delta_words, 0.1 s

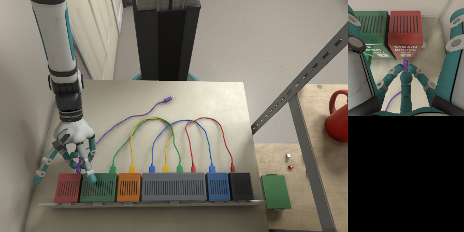R -248 691 160, 1 72 -69, -60 56 58, 88, tips 0 -124 123, 112 -36 129, 8 7 144, 13 -17 93, -12 -6 146. Base. Camera 756, 5 90 43, 100 -6 0

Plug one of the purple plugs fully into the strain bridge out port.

R up 1 near 9 close 15t500500499i500500500m490492492r500500500l512508492 B500500500
